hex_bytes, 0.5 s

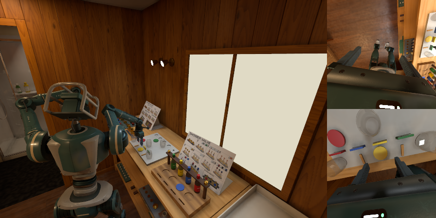R -226 775 1219, 0 100 0, 53 0 -84, 72. L -669 458 1101, 0 100 0, 99 0 16, 110. Base. Camera 893, 0 34 94, 100 0 0

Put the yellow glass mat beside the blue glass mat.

8117BDABD7E780F80057D800800800800800800000800800800
